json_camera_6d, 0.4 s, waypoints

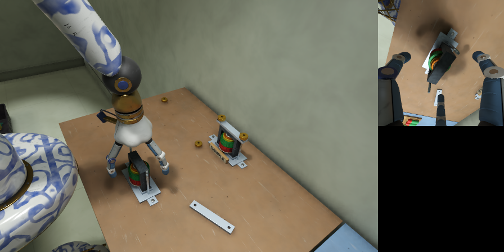R -129 88 642, 0 74 67, 82 -38 42, 134, tips 0 -73 147, 66 38 147, -66 38 147. Base. Camera 1430, 6 -77 -64
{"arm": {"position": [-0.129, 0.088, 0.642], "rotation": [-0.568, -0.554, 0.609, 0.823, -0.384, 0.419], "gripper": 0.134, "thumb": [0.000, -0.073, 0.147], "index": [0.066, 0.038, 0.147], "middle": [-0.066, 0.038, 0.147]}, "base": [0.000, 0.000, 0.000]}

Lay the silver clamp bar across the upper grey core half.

{"arm": {"position": [-0.070, 0.109, 0.621], "rotation": [-0.644, -0.521, 0.560, 0.764, -0.411, 0.497], "gripper": 0.106, "thumb": [0.000, -0.065, 0.147], "index": [0.051, 0.029, 0.147], "middle": [-0.050, 0.029, 0.147]}, "base": [0.000, 0.000, 0.000]}
